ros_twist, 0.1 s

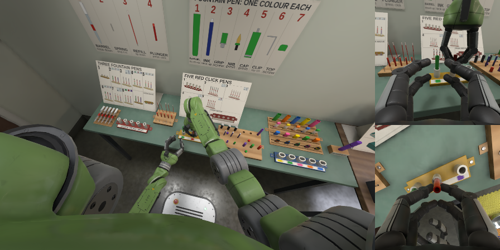R 505 77 69, 0 0 -100, -38 -92 0, 8, tips 18 -12 146, 18 12 147, -18 7 144, -18 -7 144. L 431 149 77, 99 -16 -2, -16 -99 0, 26, tips 18 21 147, 18 -21 147, -18 -21 147, -18 21 147. Base. Camera 99 16 832, 51 11 -86, 22 -98 0

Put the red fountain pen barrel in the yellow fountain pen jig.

right_twist: {linear: {x: 0.000, y: -0.006, z: 0.003}, angular: {x: -0.02, y: 0.01, z: 0.09}}
right_gripper: {position: 0.000}
right_thumb: {thumb_x: 0.000, thumb_y: -0.017, thumb_z: 0.008}
right_index: {index_x: 0.000, index_y: 0.019, index_z: 0.010}
right_middle: {middle_x: 0.000, middle_y: 0.000, middle_z: 0.000}
right_ring: {ring_x: 0.000, ring_y: 0.000, ring_z: 0.000}
left_twist: {linear: {x: 0.000, y: 0.000, z: 0.000}, angular: {x: 0.00, y: 0.00, z: 0.00}}
left_gripper: {position: 0.026}
left_thumb: {thumb_x: 0.000, thumb_y: 0.000, thumb_z: 0.000}
left_index: {index_x: 0.000, index_y: 0.000, index_z: 0.000}
left_middle: {middle_x: 0.000, middle_y: 0.000, middle_z: 0.000}
left_ring: {ring_x: 0.000, ring_y: 0.000, ring_z: 0.000}
cmd_vel: {linear: {x: 0.000, y: 0.000}, angular: {z: 0.00}}
